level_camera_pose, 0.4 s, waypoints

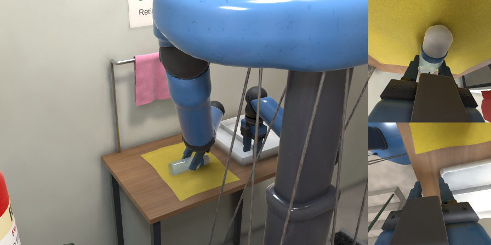R 250 806 1311, 0 100 0, -49 0 87, 46. L 17 862 1320, -42 88 -23, 49 0 -87, 50. Base. Camera 1693, 0 46 89, 100 0 0
R562701578500600500451500587046 L504715580458588477549500413050 B500500500

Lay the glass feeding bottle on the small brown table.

L505716580459588476548499413072
